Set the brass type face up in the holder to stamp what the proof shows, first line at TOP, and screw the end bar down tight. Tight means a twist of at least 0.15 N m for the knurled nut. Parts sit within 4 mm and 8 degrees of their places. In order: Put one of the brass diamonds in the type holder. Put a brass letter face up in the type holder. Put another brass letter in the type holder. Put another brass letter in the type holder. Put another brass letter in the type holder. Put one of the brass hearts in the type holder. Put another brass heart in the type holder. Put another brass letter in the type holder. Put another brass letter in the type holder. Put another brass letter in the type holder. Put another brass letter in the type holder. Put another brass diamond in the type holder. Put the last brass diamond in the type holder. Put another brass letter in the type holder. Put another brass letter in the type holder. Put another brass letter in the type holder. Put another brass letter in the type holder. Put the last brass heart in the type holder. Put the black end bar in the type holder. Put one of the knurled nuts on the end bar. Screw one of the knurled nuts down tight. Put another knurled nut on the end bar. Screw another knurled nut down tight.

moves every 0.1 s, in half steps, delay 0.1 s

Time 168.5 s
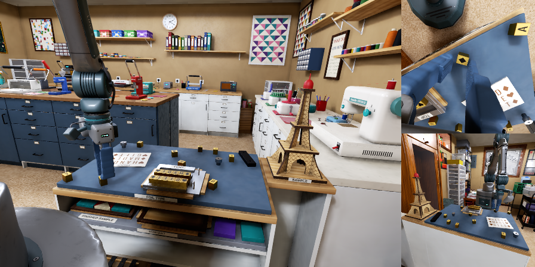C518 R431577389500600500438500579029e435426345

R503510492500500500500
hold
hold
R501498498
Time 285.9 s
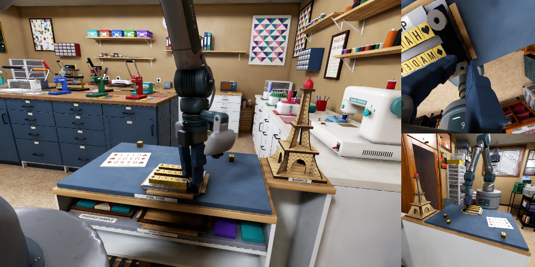C518 R498572375504600494565493424022e471426337

R494498495500556500500
R489498494502596501500
R489498496502612501500
R488498498502612501500
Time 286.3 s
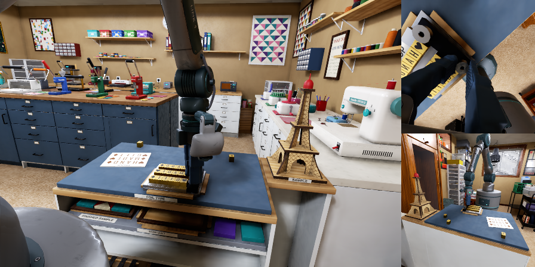C518 R497572375502600493522493403022e472426337

R488498501500612502500
R488498503500614502500
R489498505501614502500
R491498508501614502500
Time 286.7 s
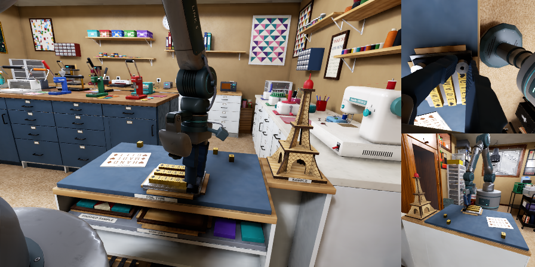C518 R494572375496600494442493419021e472426337

R492498509501614501500
R496498509502612501500
R498498510502612501500
R500498510502614500500
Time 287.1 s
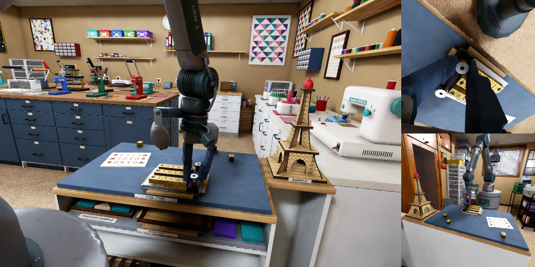C518 R493572377493600499401493489021e473426336

R502498510502614502500
R504498509502612502500
R506498508501612502500
R508498507501614502500
